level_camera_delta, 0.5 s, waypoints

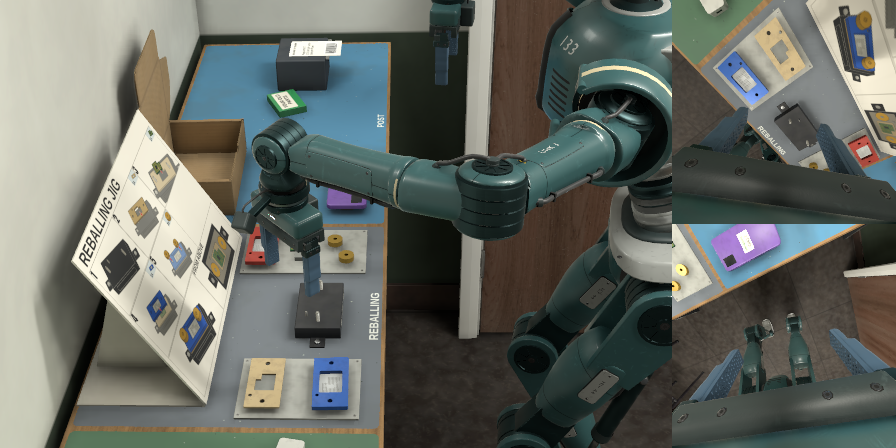R 163 824 1691, 0 100 0, 23 0 97, 110. L -100 912 1212, 0 100 0, -62 0 79, 88. Base. Camera 1929, -2 57 82, 100 4 0

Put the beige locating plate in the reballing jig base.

R500500500 L458567445500434500480 B500500500
